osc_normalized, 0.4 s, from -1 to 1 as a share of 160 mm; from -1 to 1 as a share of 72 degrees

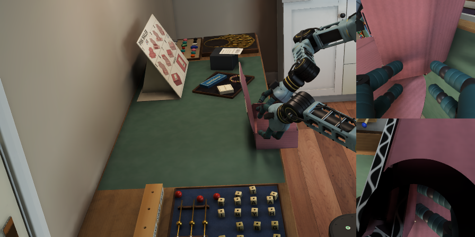R 478 -111 839, 70 -9 -71, 2 99 -10, 3, tips 18 -12 127, 19 7 126, -19 4 129, -19 -14 129. L 482 113 905, 36 -71 -61, 2 66 -75, 35, tips 19 27 131, 19 -24 131, -19 -26 131, -19 27 131. Base. Camera 585 1425 1640, 12 -88 -46, -99 -7 -11

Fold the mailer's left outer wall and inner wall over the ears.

[0.000, 0.000, 0.000, 0.000, 0.000, 0.000, 1.00, 0.000, -0.004, 0.008, 0.000, 0.006, 0.008, 0.000, 0.000, 0.000, 0.000, 0.000, -0.006, 0.005, -0.109, -0.072, 0.314, -0.002, 0.004, 0.32, 0.000, 0.000, 0.000, 0.000, -0.009, 0.006, 0.000, 0.000, 0.000, 0.000, 0.000, 0.000, 0.000, 0.000, 0.000]
